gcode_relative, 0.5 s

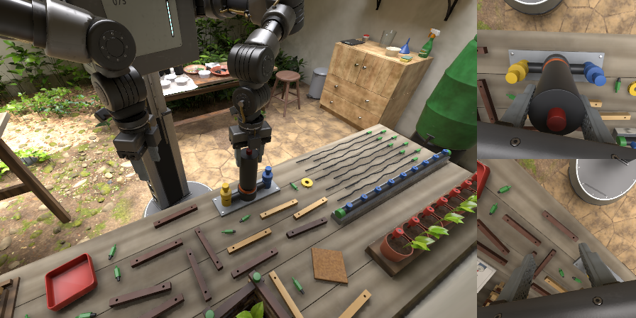R 418 -215 241, 0 0 -100, -63 77 0, 60. L 531 37 175, 0 0 -100, 46 89 0, 57. Camera 864 -337 627, -53 52 -67, 70 71 0

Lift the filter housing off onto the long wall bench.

T1 G91 G1 X-0.1 Y-0.2 Z0.0
T2 G91 G1 X0.0 Y0.2 Z25.1 A0.0 B0.0 C0.2 S47.2
